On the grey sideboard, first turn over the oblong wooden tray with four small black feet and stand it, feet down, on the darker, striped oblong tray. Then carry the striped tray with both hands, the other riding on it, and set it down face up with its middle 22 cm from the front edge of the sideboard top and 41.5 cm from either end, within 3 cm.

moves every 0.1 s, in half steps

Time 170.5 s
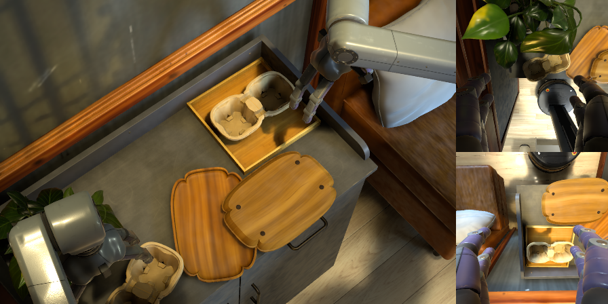C562 R555851474500600500422500437151t522413676i522587676m478587676r478413676e656801438 L441837361500600500578500563152t522588676i522412676m478412676r478588676e477786263

hold
R500494500 L500494500
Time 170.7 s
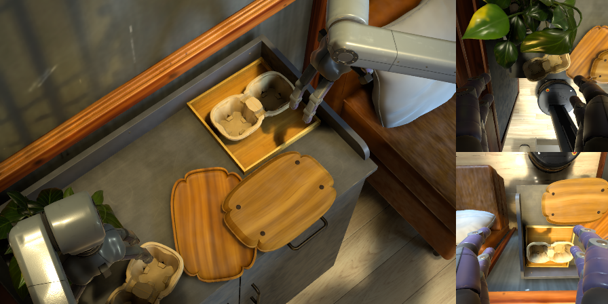C562 R555851474500600500422500437151t522413676i522587676m478587676r478413676e656801438 L441837361500600500578500563152t522588676i522412676m478412676r478588676e477786263

R500484500e500484500 L500484500e500484500
R500468500e500466500 L502468501e500466500
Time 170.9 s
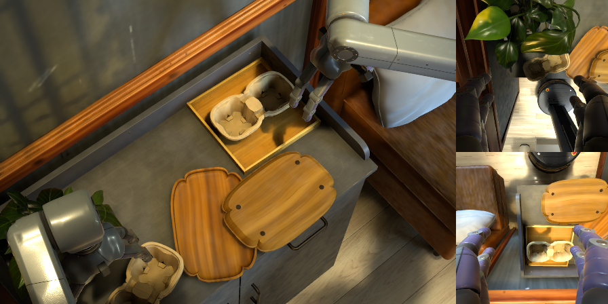C562 R555848474500600500422500437151t522413676i522587676m478587676r478413676e656799438 L441834361500600500578500563152t522588676i522412676m478412676r478588676e477785263

R501454498e500458500 L502454499e500458500
R502446499e498456499 L502446499e499456502
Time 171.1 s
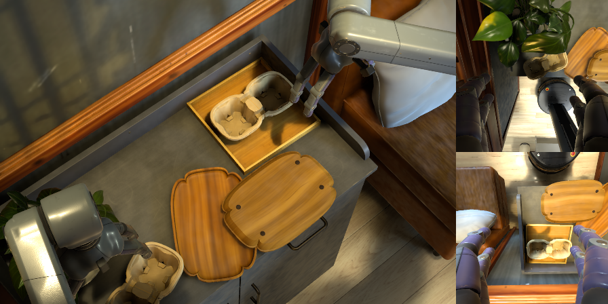C562 R555843474500600500422500437151t522413676i522587676m478587676r478413676e656795438 L441829361500600500578500563152t522588676i522412676m478412676r478588676e477780263

R502450501e500456500 L500450500e499456502
R500456500e500456500 L500456500e500456500
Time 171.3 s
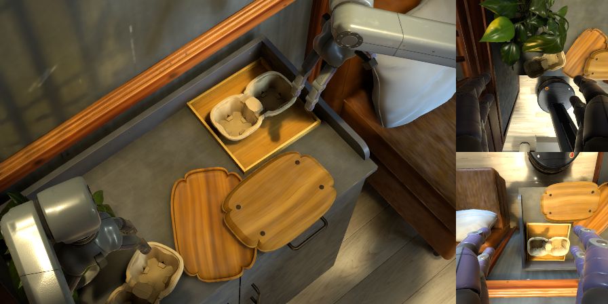C562 R555837474500600500422500437151t522413676i522587676m478587676r478413676e656789438 L441823361500600500578500563152t522588676i522412676m478412676r478588676e477775263

R500460500e500456500 L500458500e500456500
R500456500e500456500 L500456500e500456500
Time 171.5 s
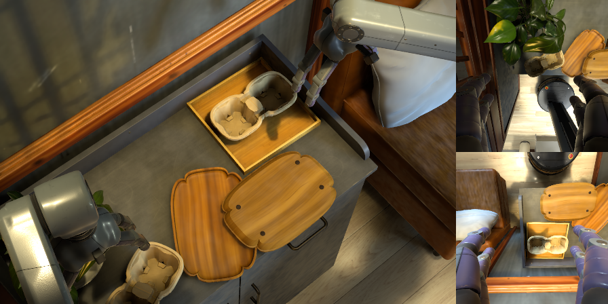C562 R555832474500600500422500437151t522413676i522587676m478587676r478413676e656785438 L441818361500600500578500563152t522588676i522412676m478412676r478588676e477770263

R500456500e500456500 L500458500e500456500
R500460500e500458500 L500460500e500458500
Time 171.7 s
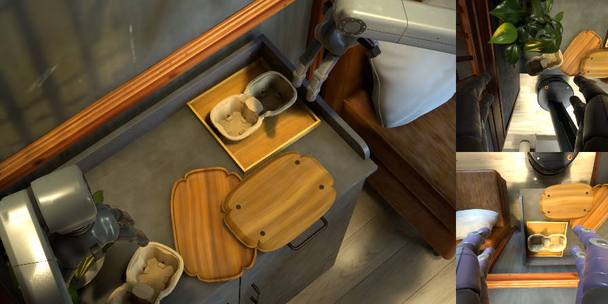C562 R555827474500600500422500437151t522413676i522587676m478587676r478413676e656780438 L441814361500600500578500563152t522588676i522412676m478412676r478588676e477765263

R500468500e502462501 L500468500e501460498
R500482500e502474501 L500482500e501474498
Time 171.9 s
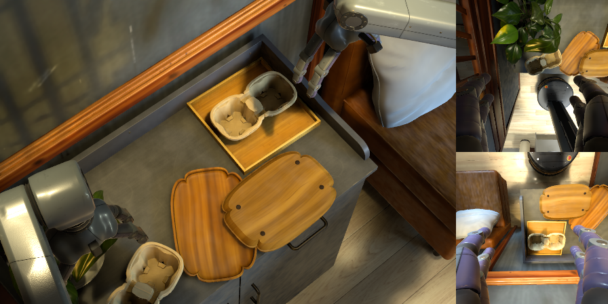C562 R555824474500600500422500437151t522413676i522587676m478587676r478413676e656775438 L441810361500600500578500563152t522588676i522412676m478412676r478588676e477761263

hold
hold
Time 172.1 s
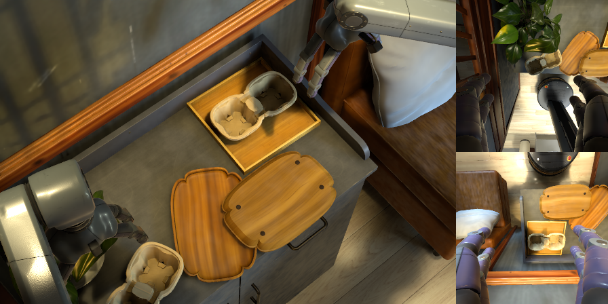C562 R555825474500600500422500437151t522413676i522587676m478587676r478413676e656774438 L441810361500600500578500563152t522588676i522412676m478412676r478588676e477760263

hold
hold
hold
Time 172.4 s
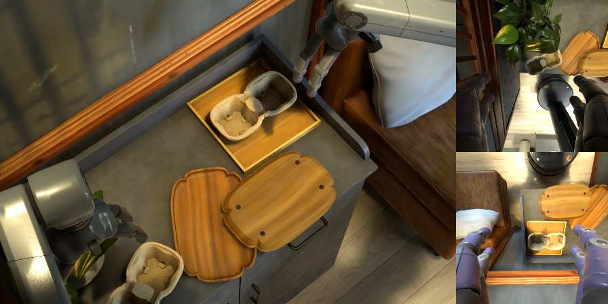C562 R555824474500600500422500438151t522413676i522587676m478587676r478413676e656774438 L441810361500600500578500563152t522588676i522412676m478412676r478588676e477760263

R484510492503500503500t500508500i500492500m500492500r500508500
R465524483507500506500t500512500i500488500m500488500r500512500
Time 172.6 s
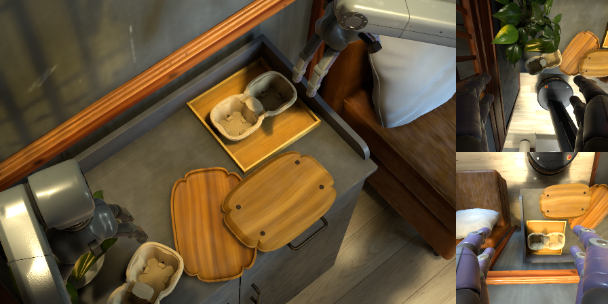C562 R554825473499600501422500438151t522415676i522585676m478585676r478415676e656774438 L441810361500600500578500563152t522588676i522412676m478412676r478588676e477760263

R452538477509498506500t500511500i500489500m500489500r500511500
R446546476510498509500t500508499i500490499m500490499r500511499
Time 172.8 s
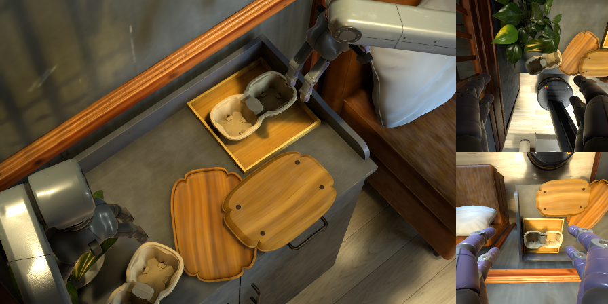C562 R548829471497600504422500437132t522424676i522576676m478576676r478424676e654776438 L441810361500600500578500563152t522588676i522412676m478412676r478588676e477760263

R441554474512498509500t500505500i500489500m500489500r500511500
R437562471513498512500t500505500i500489500m500489500r500511500e475518502
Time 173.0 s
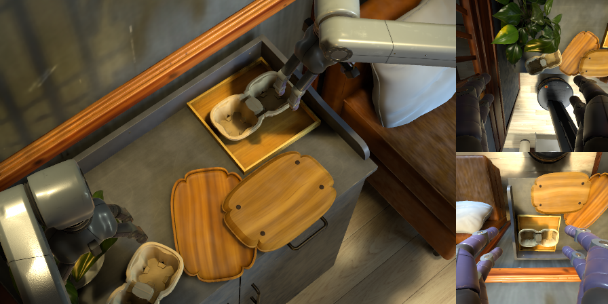C562 R541835468494599508423500437121t522428676i522569676m478569676r478431676e651778438 L441810361500600500578500563152t522588676i522412676m478412676r478588676e477760263

R437570471513500512500t500506500i500488500m500488500r500512500e477518500
R440574470513498512500t500508500i500489500m500489500r500511500
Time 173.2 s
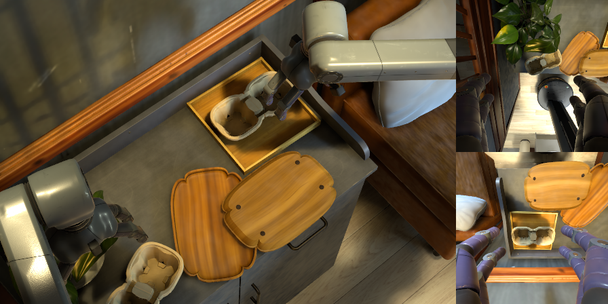C562 R534843465490599513423501437111t522432676i522562676m478562676r478438676e648780438 L441810361500600500578500563152t522588676i522412676m478412676r478588676e477760263

R441578472513498514500t500508500i500489500m500489500r500512500
R444580475513498514500t500509500i500488500m500488500r500512500
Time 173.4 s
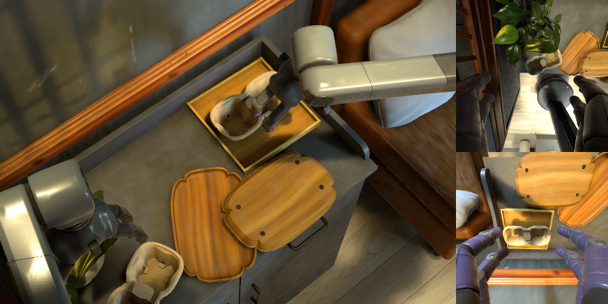C562 R527851463486597518423500436098t522437676i522555676m478555676r478445676e645784438 L441810361500600500578500563152t522588676i522412676m478412676r478588676e477760263

R450584477513498512500t500509500i500488500m500488500r500512500
R454586478512498511500t500509500i500488500m500488500r500512500
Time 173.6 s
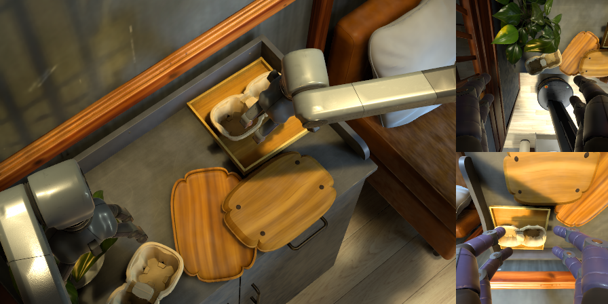C562 R522860460482596522424500435085t522443676i522548676m478548676r478453676e642788438 L441810361500600500578500563152t522588676i522412676m478412676r478588676e477760263

R458588479512500511500t500509500i500488500m500488500r500512500e475536493
R463586482512500511500t500510500i500488500m500488500r500511500e473534493
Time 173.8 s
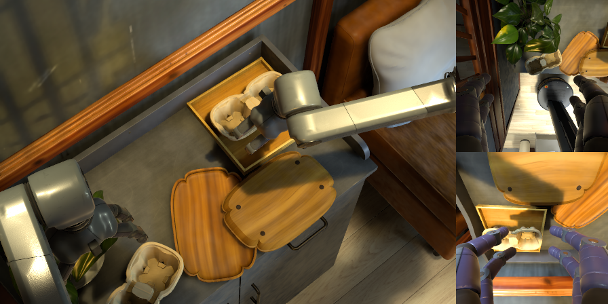C562 R517870458478594526424500435072t522449676i522540676m478540676r478460676e638792437 L441810361500600500578500563152t522588676i522412676m478412676r478588676e477760263

R469578486510498509500t500512500i500495500m500495500r500505500e477534492
R476568488506498508500t500512500i500495500m500495500r500504500
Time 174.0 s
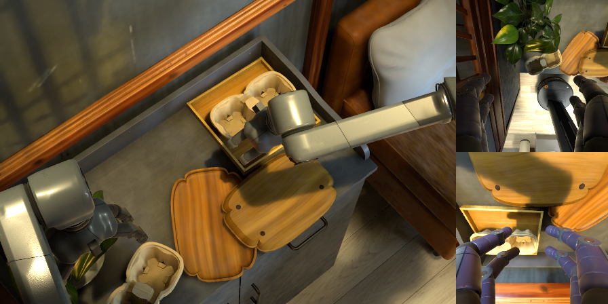C562 R513879456476593529424501435059t522456676i522535676m478535676r478465676e635796436 L441810361500600500578500563152t522588676i522412676m478412676r478588676e477760263

R484556492507500506500t500512500
R489544495505500505500t500505498i500488497m500488497r500512497
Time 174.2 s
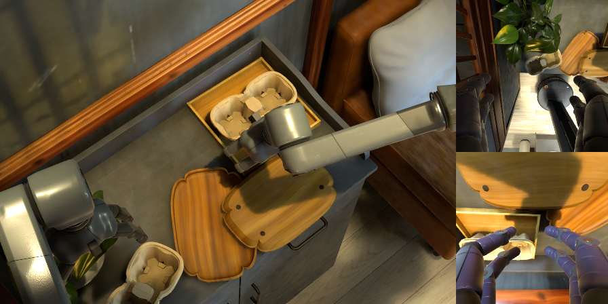C562 R511885455474591531424500435049t522464676i522533676m478533676r478467676e633799435 L441810361500600500578500563152t522588676i522412676m478412676r478588676e477760263

R494522498t500503500i500499500m500499500r500501500
Rt500501500
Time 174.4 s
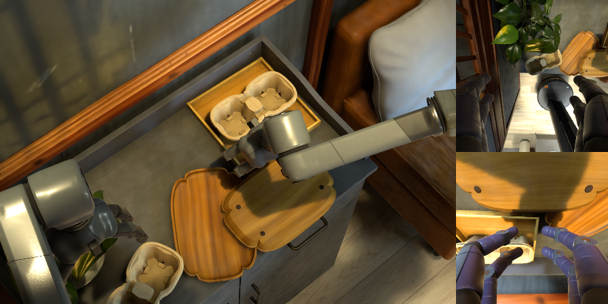C562 R510888455473591532424500435042t522466675i522527675m478527675r478473675e633801435 L441810361500600500578500563152t522588676i522412676m478412676r478588676e477760263

R500500500
hold
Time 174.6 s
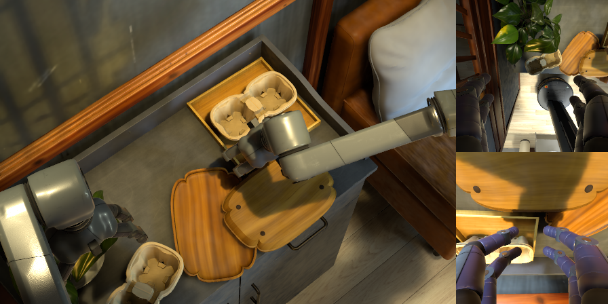C562 R510888455472591532424500435044t522467676i522531676m478531676r478469676e633801435 L441810361500600500578500563152t522588676i522412676m478412676r478588676e477760263

R502502501
R502514501
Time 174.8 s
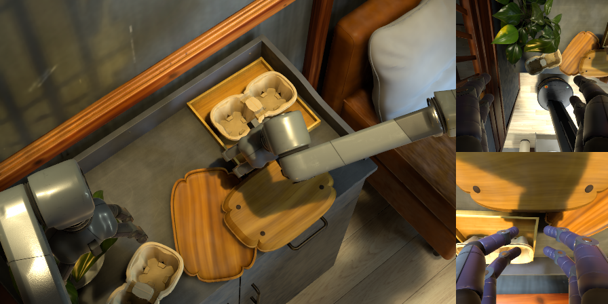C562 R510888455472591532424500435045t522467676i522531676m478531676r478468676e633801435 L441810361500600500578500563152t522588676i522412676m478412676r478588676e477760263

R502530499
R502536499
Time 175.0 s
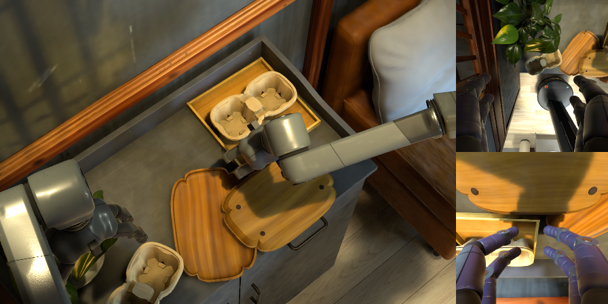C562 R510892455473591532424500435045t522467676i522531676m478531676r478468676e633803434 L441810361500600500578500563152t522588676i522412676m478412676r478588676e477760263

R503534497
R511522488
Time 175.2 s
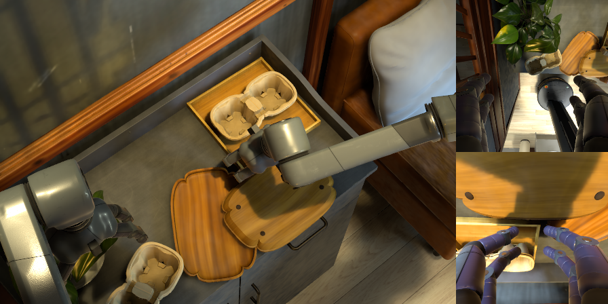C562 R510896455473591532424500435045t522467676i522531676m478531676r478468676e632805434 L441810361500600500578500563152t522588676i522412676m478412676r478588676e477760263

R518510478e514498504
R524504473
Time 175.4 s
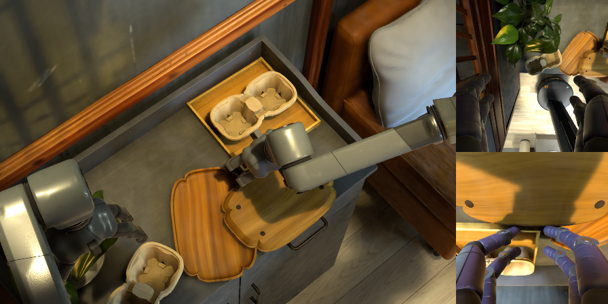C562 R512897453472591532424500435045t522467676i522531676m478531676r478468676e634805434 L441810361500600500578500563152t522588676i522412676m478412676r478588676e477760263

R524502471
R523502475
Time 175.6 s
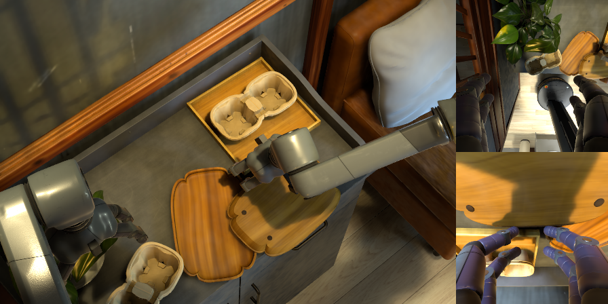C562 R515897449472591532424500435045t522467676i522532676m478531676r478468676e636805434 L441810361500600500578500563152t522588676i522412676m478412676r478588676e477760263

R518502480i500501500
R511502490
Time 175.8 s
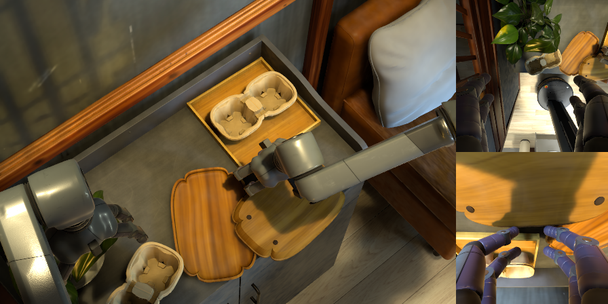C562 R517897447472591532424500435045t522467676i522532676m478531676r478468676e638805435 L441810361500600500578500563152t522588676i522412676m478412676r478588676e477760263

R503500497t500501501
hold
hold
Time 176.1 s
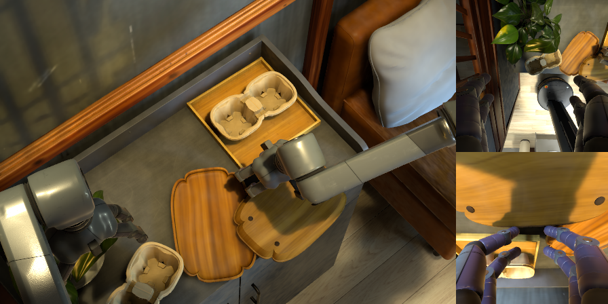C562 R517897447472591532424500435045t522468676i522532676m478531676r478468676e639805435 L441810361500600500578500563152t522588676i522412676m478412676r478588676e477760263

R490462489496500507500
R481426478492500516500
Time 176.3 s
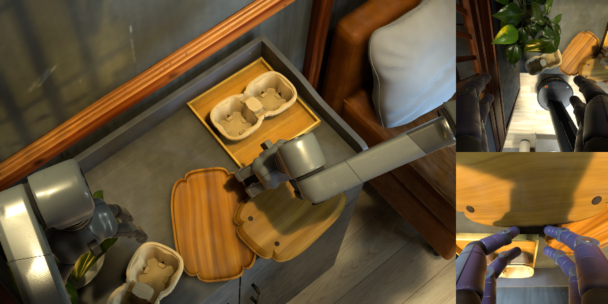C562 R516894446470590531424497435045t522468677i522532676m478531676r478468676e640804435 L441810361500600500578500563152t522588676i522412676m478412676r478588676e477760263

R487422462490498524500
R502440445490494530500t500500499e564492507
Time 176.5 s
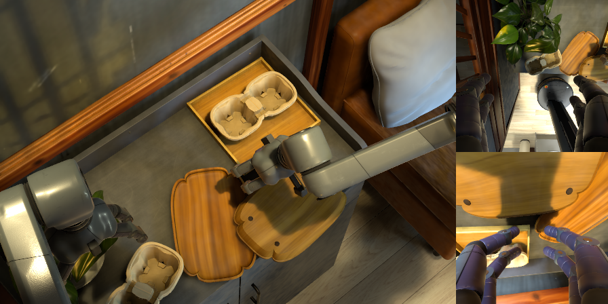C562 R514885441462589527425488435045t522468677i522532676m478531676r478468676e644803436 L441810361500600500578500563152t522588676i522412676m478412676r478588676e477760263

R515458442491490533500
R523470444491486535500
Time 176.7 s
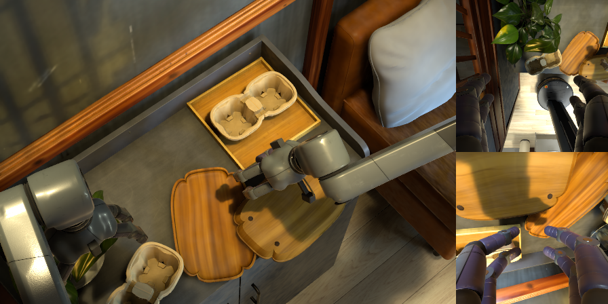C562 R515880435451584523430477433045t522468676i522532676m478532676r478468676e652802436 L441810361500600500578500563152t522588676i522412676m478412676r478588676e477760263

R529480446489484534500
R533486447489484532500
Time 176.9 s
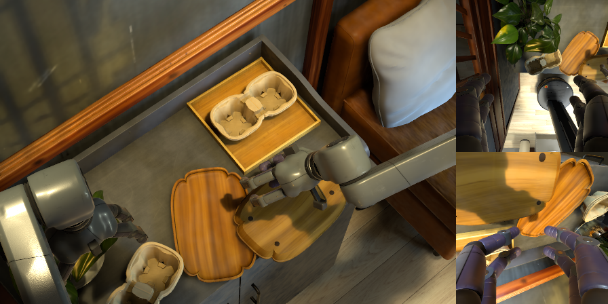C562 R518877429439578517437466430045t522468676i522532676m478532676r478468676e662804435 L441810361500600500578500563152t522588676i522412676m478412676r478588676e477760263

R534490449491484533500
R535494451489484534500
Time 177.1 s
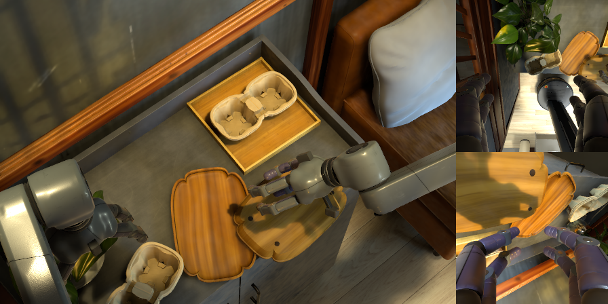C562 R521875423430570511446457428045t522468676i522532676m478532676r478468676e672806433 L441810361500600500578500563152t522588676i522412676m478412676r478588676e477760263

R537498452487484534500
R538502456488486532500
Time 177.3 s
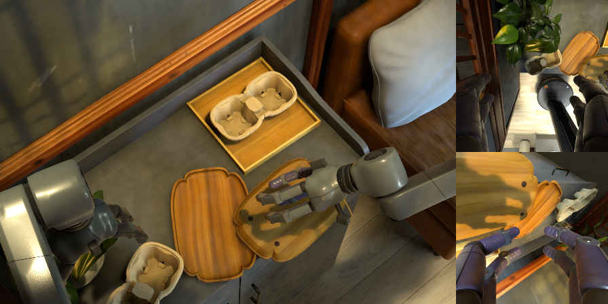C562 R525875417421561503456447427045t522468676i522532676m478532676r478468676e681809430 L441810361500600500578500563152t522588676i522412676m478412676r478588676e477760263

R532504463491488527500e558522468
R526506474492492521500e543520472
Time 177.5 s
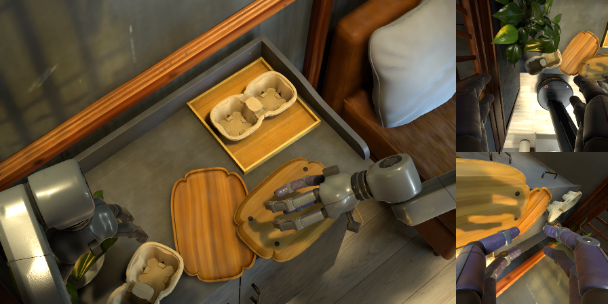C562 R528874413415553498465441428045t522468676i522532676m478532676r478468676e687811426 L441810361500600500578500563152t522588676i522412676m478412676r478588676e477760263

R520506478491494518500
R520506478492494516500
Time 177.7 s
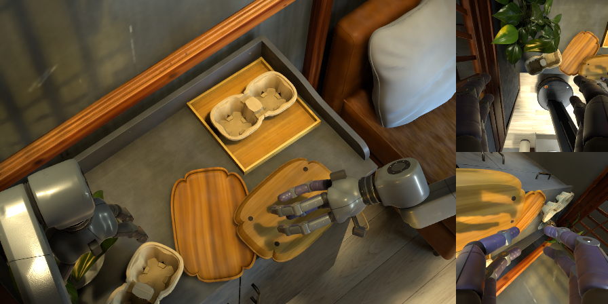C562 R530875410412547495470436429045t522468676i522532676m478532676r478468676e691814423 L441810361500600500578500563152t522588676i522412676m478412676r478588676e477760263

R520506480494494515500
R519506484494496515500
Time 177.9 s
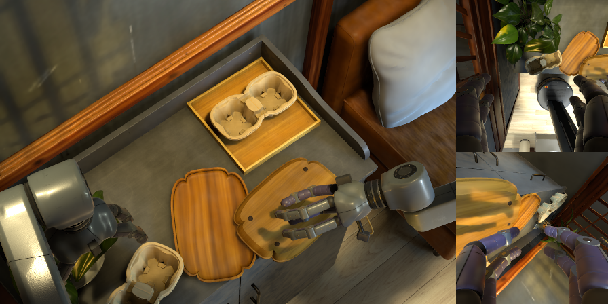C562 R532875408410542491475433430045t522468676i522532676m478532676r478468676e695817419 L441810361500600500578500563152t522588676i522412676m478412676r478588676e477760263

R516508486493496513500
R516508486493496513500
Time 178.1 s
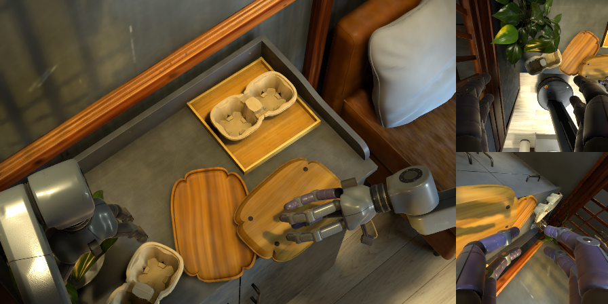C562 R534875406408538489479430431045t522468676i522532676m478532676r478468676e698821415 L441810361500600500578500563152t522588676i522412676m478412676r478588676e477760263

R516506486495496513500
R517506484494498515500
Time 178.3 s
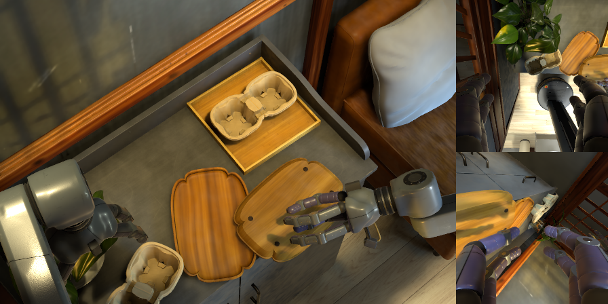C562 R536876404407533487484428433045t522468676i522532676m478532676r478468676e701825411 L441810361500600500578500563152t522588676i522412676m478412676r478588676e477760263

R519506482492498516500
R522510481492498516500
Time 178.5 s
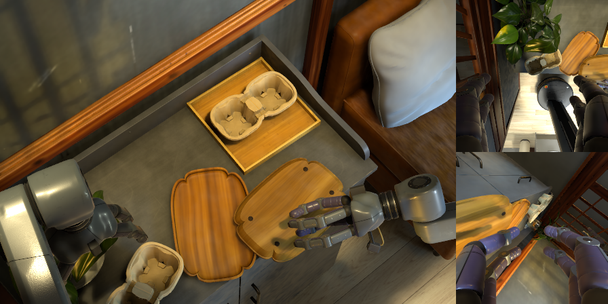C562 R538876402405527485489425435045t522468676i522532676m478532676r478468676e704830404 L441810361500600500578500563152t522588676i522412676m478412676r478588676e477760263

R522510481492500516500e522532448
R525512477489500520500e523532442
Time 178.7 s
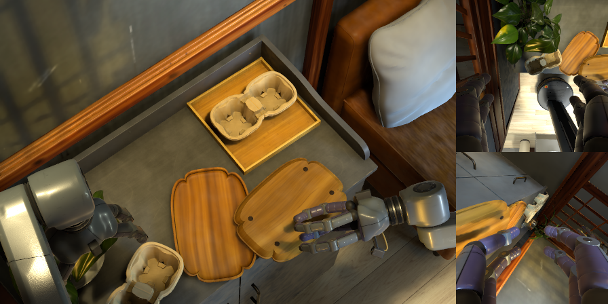C562 R540877400404521484494422437045t522468676i522532676m478532676r478468676e706833399 L441810361500600500578500563152t522588676i522412676m478412676r478588676e477760263

R532516473485502527500e522540423
R537522470482504530500e520548406
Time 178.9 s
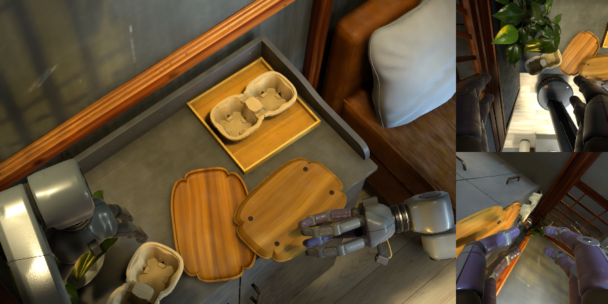C562 R544878397402511483501419442045t522468676i522532676m478532676r478468676e709837391 L441810361500600500578500563152t522588676i522412676m478412676r478588676e477760263

R539524469482508530500e513548404
R536528472482510530500e505542408
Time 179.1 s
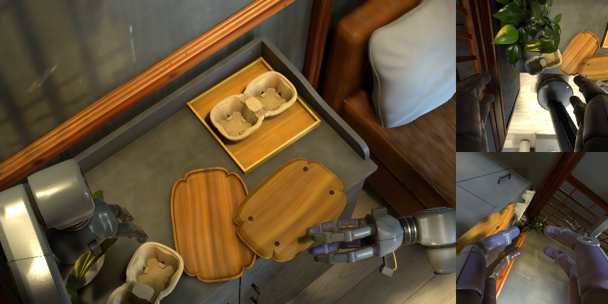C562 R548881394401498485509415447045t522468676i522532676m478532676r478468676e711842381 L441810361500600500578500563152t522588676i522412676m478412676r478588676e477760263

R533528478482514530500e497540410
R529530483482518530500
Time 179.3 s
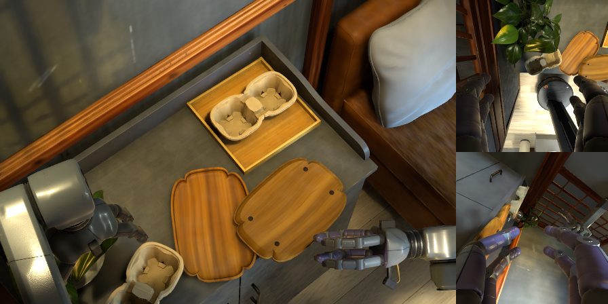C562 R552883392401486490517413453045t522468676i522532676m478532676r478468676e710846371 L441810361500600500578500563152t522588676i522412676m478412676r478588676e477760263

R526532486482520528500
R523530490483520526500
